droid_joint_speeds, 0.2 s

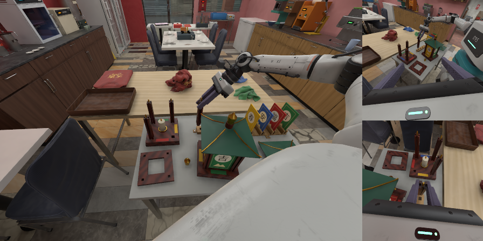R joints 109 75 -122 82 -46 59 -71, 517 -388 218, 30 55 -78, 88 -48 0, 23. L joints 44 65 -13 99 -47 90 -31, 414 236 436, 5 -90 -44, -94 -20 29, 128. Torso joints 397. Base. Head -32 45. Camera 139 -43 609, 60 -37 -71, -53 -85 0

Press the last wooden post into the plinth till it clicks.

[0.07, -0.22, 0.09, 0.39, -0.22, -0.26, 0.63, 1.00, 0.00, 0.00, 0.00, 0.01, 0.00, 0.00, 0.00, 0.00, 0.000, 0.000, 0.000, 0.00, 0.00, 0.00]
